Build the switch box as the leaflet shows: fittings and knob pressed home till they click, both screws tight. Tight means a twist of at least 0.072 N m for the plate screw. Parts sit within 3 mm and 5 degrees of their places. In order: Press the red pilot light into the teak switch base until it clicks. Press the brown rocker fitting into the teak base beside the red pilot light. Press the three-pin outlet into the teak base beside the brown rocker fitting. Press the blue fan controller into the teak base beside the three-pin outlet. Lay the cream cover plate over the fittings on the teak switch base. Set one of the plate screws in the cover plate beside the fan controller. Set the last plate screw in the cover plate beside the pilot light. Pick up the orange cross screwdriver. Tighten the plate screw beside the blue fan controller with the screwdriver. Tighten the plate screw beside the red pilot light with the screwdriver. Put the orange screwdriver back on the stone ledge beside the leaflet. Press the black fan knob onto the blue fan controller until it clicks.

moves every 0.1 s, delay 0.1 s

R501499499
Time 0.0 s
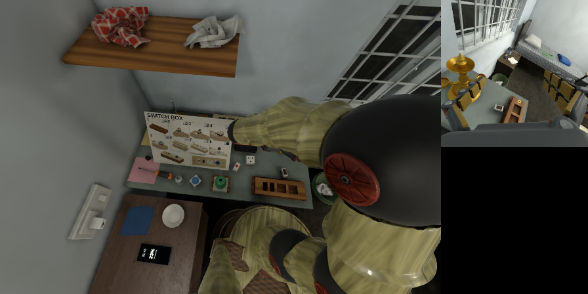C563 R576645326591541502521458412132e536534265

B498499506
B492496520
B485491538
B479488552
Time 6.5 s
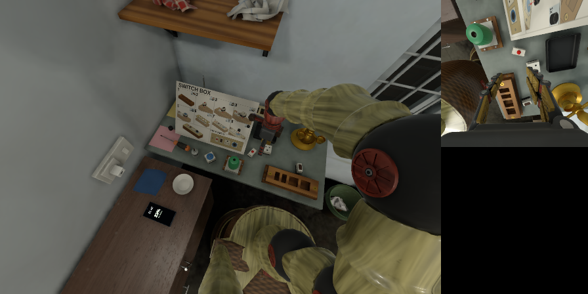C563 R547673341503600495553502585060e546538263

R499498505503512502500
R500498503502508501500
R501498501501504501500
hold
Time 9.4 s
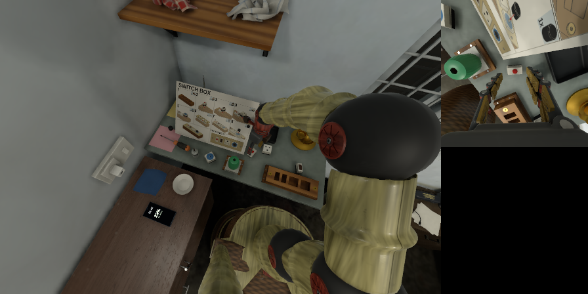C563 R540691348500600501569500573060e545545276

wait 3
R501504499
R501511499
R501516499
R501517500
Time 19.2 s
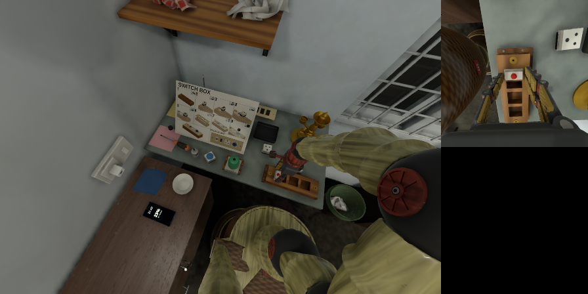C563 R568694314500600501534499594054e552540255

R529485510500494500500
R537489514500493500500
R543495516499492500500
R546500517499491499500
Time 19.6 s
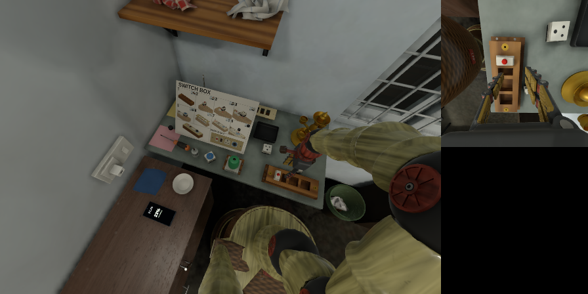C563 R578688318500600501527499596054e555539256

R541503514500491499500
R532504511500493499500
R522504507500495499500
R513503504501497499500
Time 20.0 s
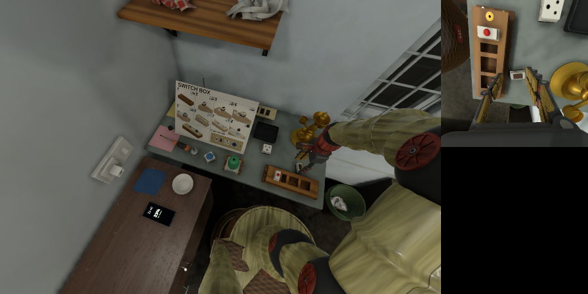C563 R596689325499600500514500599057e562542264

R506502501
hold
hold
hold
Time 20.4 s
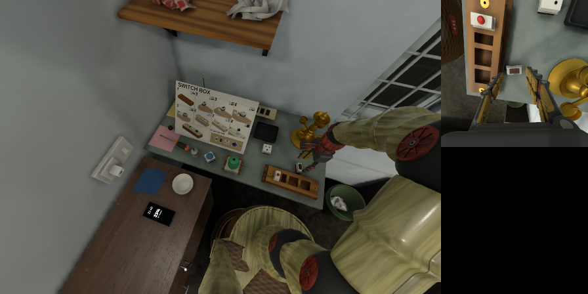C563 R600690326499600501511499599057e564543266

hold
hold
R499498500
hold
hold
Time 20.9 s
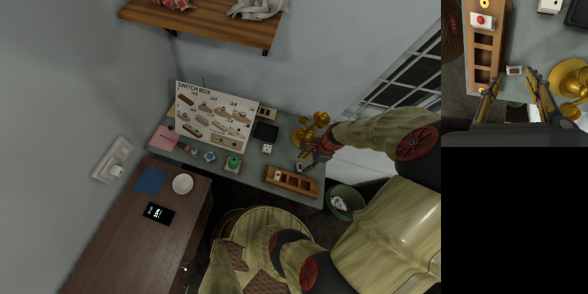C563 R600690326500600501511499599057e564543266

R500499499
hold
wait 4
R500505499
R500511499
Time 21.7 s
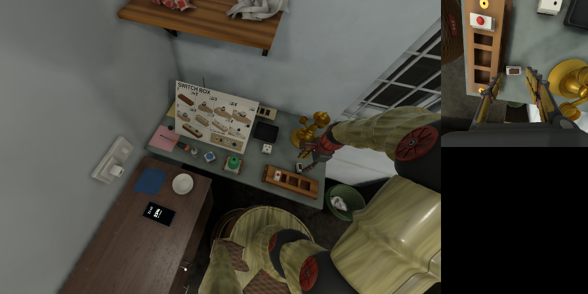C563 R600690326500600501511499599057e564543266

R500516498
R500517499
R500517498
R500515498
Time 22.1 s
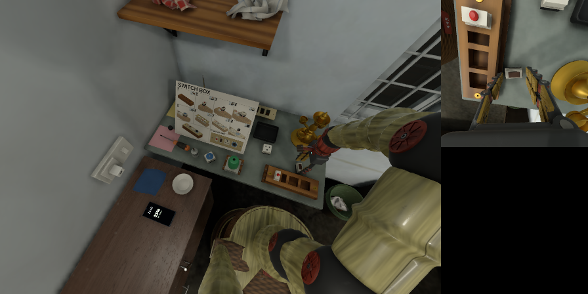C563 R600698326500600501511500599057e567545270

R500510499
R500505499
hold
hold
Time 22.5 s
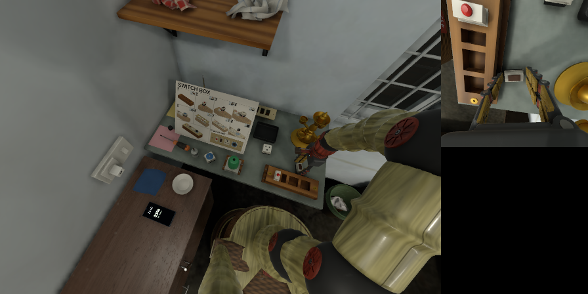C563 R600702326500600501511499599057e569548273

R500499499500500500460
R500499499500500500460
R499499499500500500460
hold
R500498499500500500460
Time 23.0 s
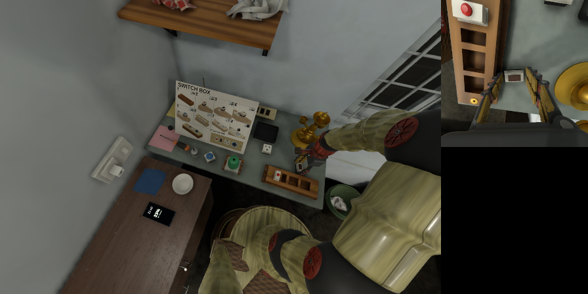C563 R600702326500600501511499599054e569548273

R500498499500500500460
R500499499500500500490
R500499499500500500490
R500499499500500500490
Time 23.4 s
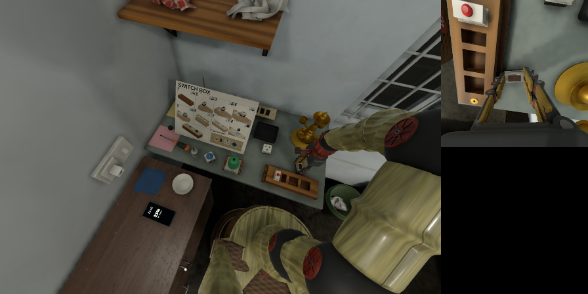C563 R600702326500600500511500599043e569548273

hold
hold
hold
hold
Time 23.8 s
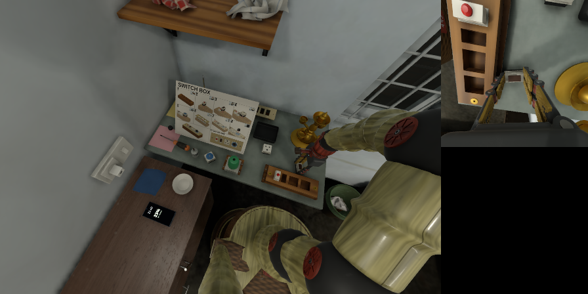C563 R600702326500600500511500599042e569548273

hold
R500493499
R500486499
R499480499
R497477497
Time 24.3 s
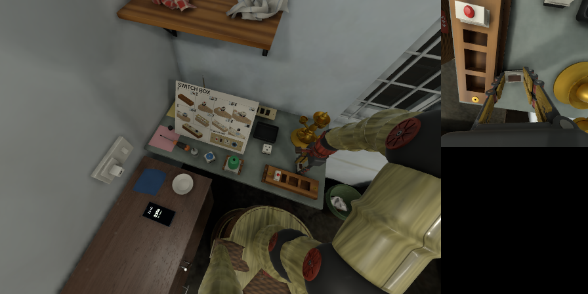C563 R600700326500600500511500599042e568547272

R492476494500502500500
R486478490500504500500
R478483485500506500500
R472487482500508500500
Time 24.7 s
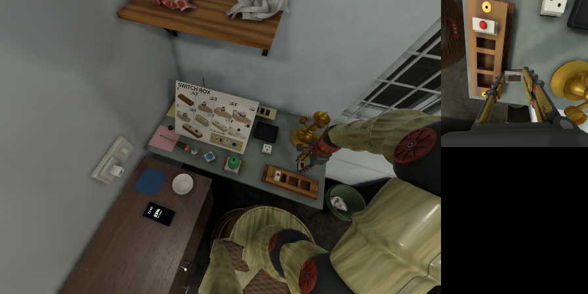C563 R596691324500600501514499599042e562542264

R468494478499509501500
R467499477499509501500
R471502480500508501500
R477502485500506501500
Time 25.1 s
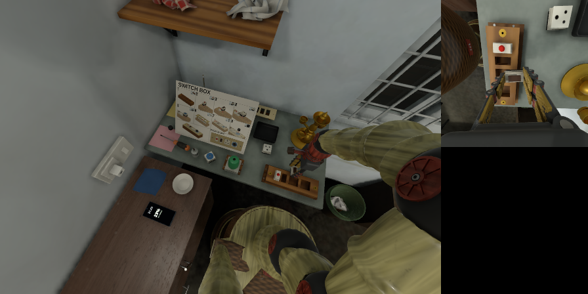C563 R583688316501600500527500596042e555538255

R485502489500504501500
R492502493
R497501497500501501500
hold
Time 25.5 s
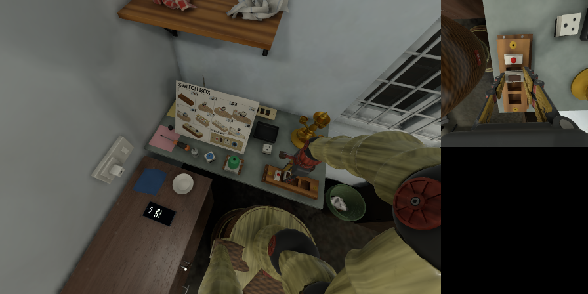C563 R576689311500600500533500595042e553538251

hold
hold
hold
hold
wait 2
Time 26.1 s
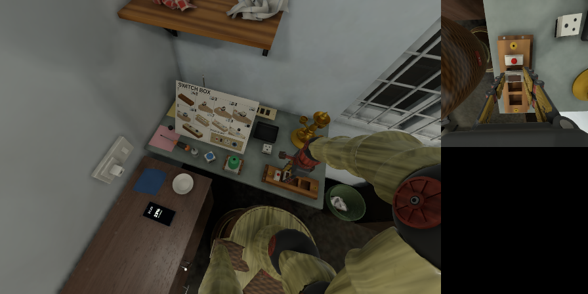C563 R576690311500600500533500594042e553538252

hold
R500501499
R500503499
R500504500500501500500
R500503500
R500504499
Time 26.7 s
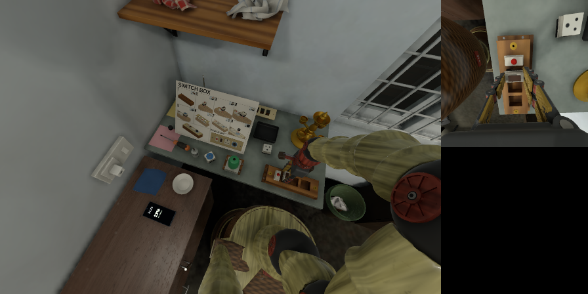C563 R576691311500600500534500594042e553539253

R500504498
R500504498
R500503499
hold
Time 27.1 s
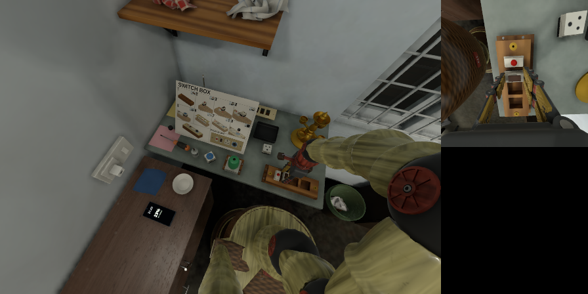C563 R576694311500600500534500594042e554539255

hold
hold
R501502499
R501506499
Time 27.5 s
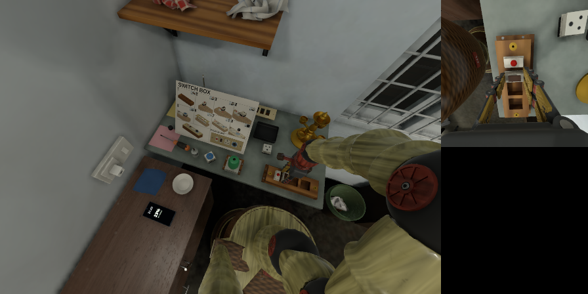C563 R576694311500600500534500594042e554540255

R500507499
R500507499
R500509499
R500512499
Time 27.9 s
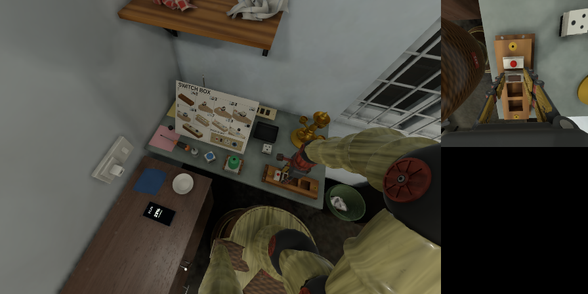C563 R576696312500600500534500594042e555541258

R500514499
R500515498
R500515499
hold
hold
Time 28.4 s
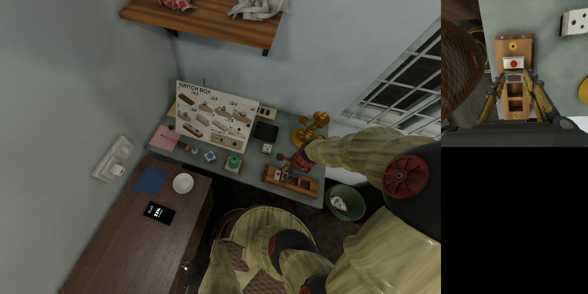C563 R576696313500600500534500594042e556541260

R500510499
R500506499
R500502499
R500498499
R500496499
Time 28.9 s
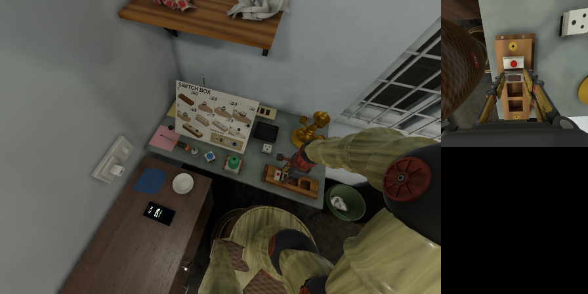C563 R576696312500600500534500594042e555541258

R500495499
hold
hold
Re498501495
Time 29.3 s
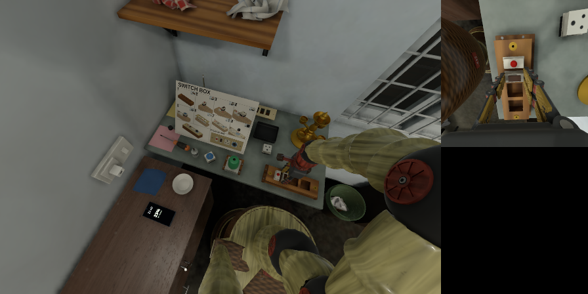C563 R575696311499600500534500594042e555540256

hold
hold
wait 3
R500499499
R500501499500500499511
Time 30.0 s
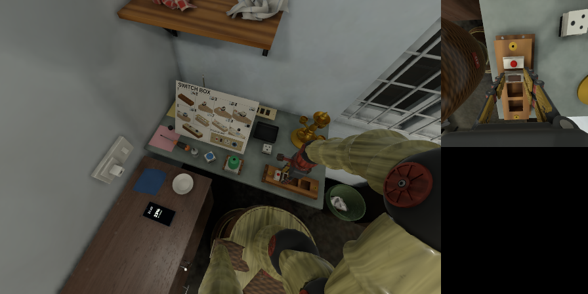C563 R576696311499600500534500594042e554541256

hold
hold
hold
hold
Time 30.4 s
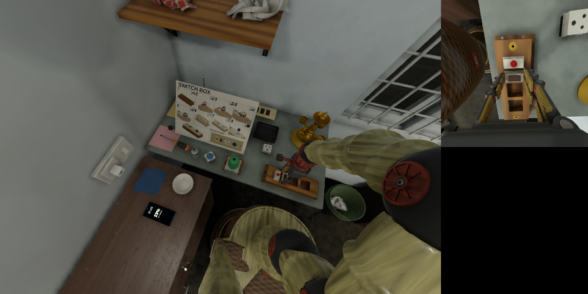C563 R576696311500600500534500594045e554541256

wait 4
R501499499
R501499498
R501499498
hold
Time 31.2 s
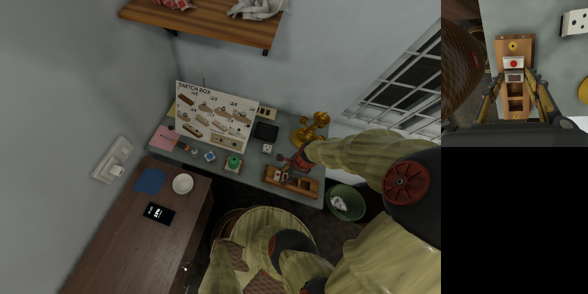C563 R576696311500600500534500594054e554541257

hold
R501493500
R500487501
R498483505
